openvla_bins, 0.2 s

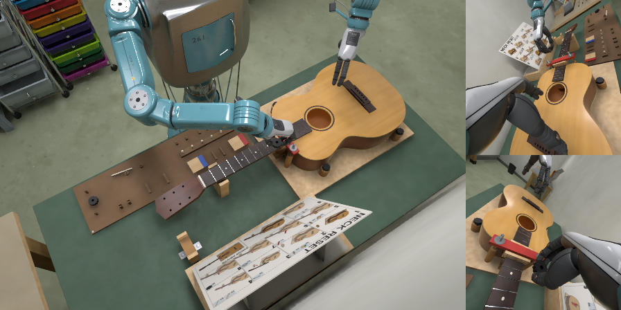R 134 -40 1024, 0 44 90, 98 -17 8, 22, tips 15 28 124, 24 64 125, 6 65 125. L 349 -287 1107, 0 44 90, 23 -87 43, 96, tips 15 12 123, 21 -106 124, 4 -106 125. Base. Camera 1089, 0 -45 -89

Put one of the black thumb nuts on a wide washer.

157 125 128 128 126 123 18 128 128 128 128 128 128 128 128 128 128 128 128 128 128 128 255 128 128 128 128 128 128 128 128 128 128 128 128
